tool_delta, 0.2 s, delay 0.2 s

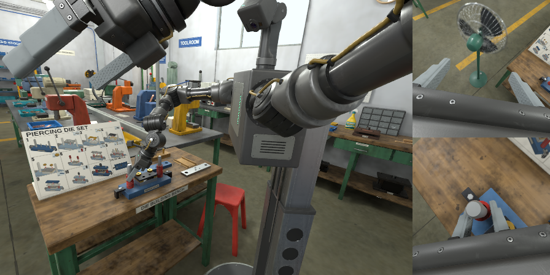R -323 454 806, -55 82 -17, -29 0 96, 31. L -168 6 255, -80 60 -3, 8 15 99, 110. Base. Camera 536, 2 29 96, 100 -6 0

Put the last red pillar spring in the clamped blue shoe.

R500500500500500500511 L500500500 B500500500
